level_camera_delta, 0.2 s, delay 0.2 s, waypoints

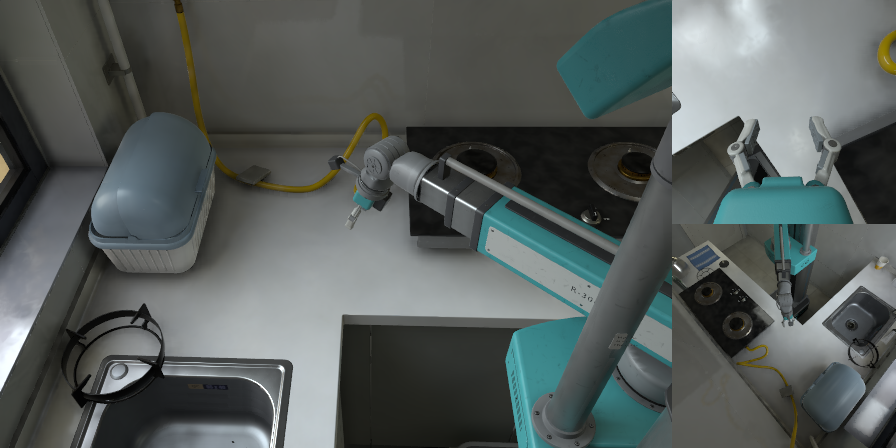R 6 933 914, -31 94 14, 51 4 86, 55. Camera 1106, -3 72 69, 100 4 0

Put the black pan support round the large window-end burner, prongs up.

R400500450502479505495
